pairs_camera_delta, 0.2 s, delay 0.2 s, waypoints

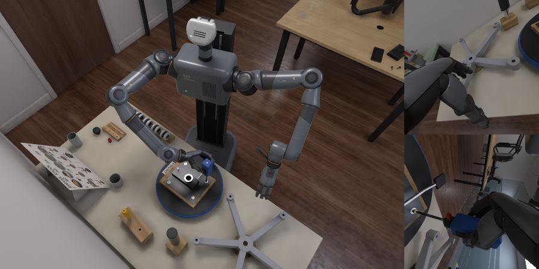R 17 166 1409, 66 73 17, 62 -66 42, 35, tips 15 20 123, 26 71 125, 6 72 125, -15 72 121. L 300 252 1394, 1 53 85, 33 -80 50, 96, tips 17 13 122, 29 -106 123, 6 -107 125, -18 -107 121. Base. Camera 1516, -1 -54 -84

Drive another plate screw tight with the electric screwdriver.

R: position x=+0 y=+2 z=+3 rotation rx=-0.1 ry=+0.0 rz=+0.0 grip=-14 thumb thumb_x=+7 thumb_y=+50 thumb_z=-24 index index_x=-2 index_y=-30 index_z=-11 middle middle_x=+0 middle_y=-16 middle_z=-6 ring ring_x=+1 ring_y=-8 ring_z=-2 | L: position x=-1 y=+0 z=+1 rotation rx=-0.3 ry=-0.3 rz=+0.1 | base forward=+0 left=+0 turn_left=+0.0
